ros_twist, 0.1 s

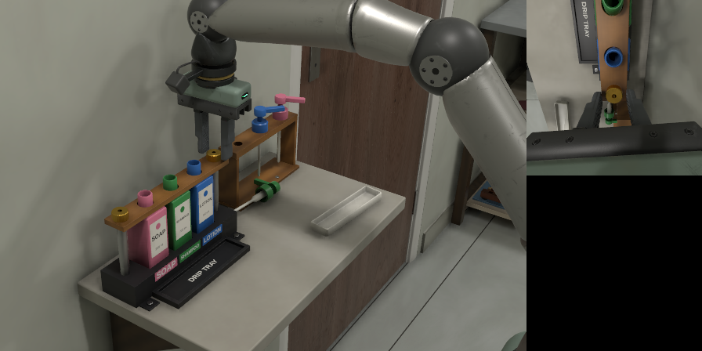R 632 61 157, 0 0 -100, 100 7 0, 34. Camera -46 937 742, 48 -72 -50, -83 -56 2

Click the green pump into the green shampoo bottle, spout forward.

twist: {linear: {x: -0.009, y: -0.022, z: 0.065}, angular: {x: -0.05, y: -0.04, z: 0.18}}
gripper: {position: 0.031}
